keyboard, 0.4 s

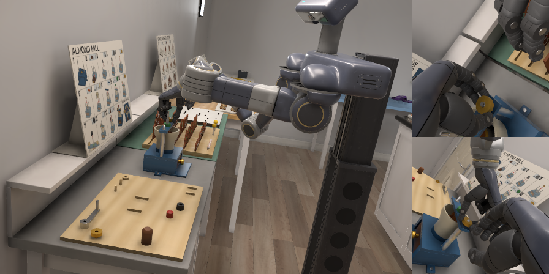R -31 333 1506, -27 85 -45, -39 -53 -75, 20, tips 15 30 124, 21 64 125, 4 64 125, -12 65 122, -28 67 109. L -89 370 1403, 0 100 0, 86 0 -51, 19, tips 15 -28 124, 23 -63 125, 6 -61 124, -10 -42 57, -22 -42 51. Base. Camera 549, 4 29 96, 99 -13 0

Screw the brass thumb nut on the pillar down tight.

L> w1 e18 x15
